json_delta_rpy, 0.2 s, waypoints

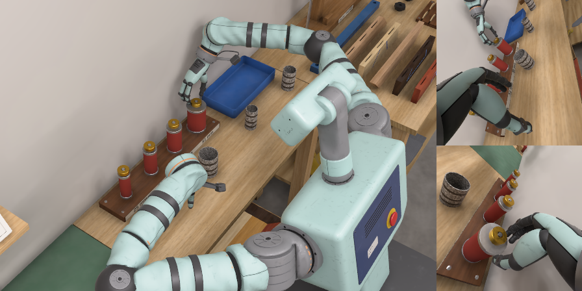R 636 -215 129, -1 1 -100, 25 97 0, 36, tips 13 17 104, 19 67 106, 4 63 106. L 420 104 161, 0 0 -100, -65 76 0, 69, tips 12 2 104, 18 -80 106, 3 -80 106. Base. Camera -167 884 1350, 38 -58 -72, -82 -57 3

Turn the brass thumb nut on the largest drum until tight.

{"right": {"position": {"x": 9.1, "y": 21.0, "z": -1.2}, "rotation": {"roll": -0.1, "pitch": -0.3, "yaw": -0.2}, "grip": 0.42, "thumb": {"thumb_x": -0.3, "thumb_y": -0.7, "thumb_z": 0.1}, "index": {"index_x": -1.0, "index_y": -6.0, "index_z": -1.0}, "middle": {"middle_x": 0.0, "middle_y": -1.0, "middle_z": -1.0}}, "left": {"position": {"x": -0.2, "y": -2.2, "z": 0.5}, "rotation": {"roll": 0.1, "pitch": -0.1, "yaw": 0.0}, "thumb": {"thumb_x": 0.1, "thumb_y": -0.1, "thumb_z": 0.0}, "index": {"index_x": 0.0, "index_y": -0.2, "index_z": 0.0}, "middle": {"middle_x": 0.1, "middle_y": 0.2, "middle_z": 0.0}}, "base": {"forward": 0.1, "left": 0.0, "turn_left": 0.0}}
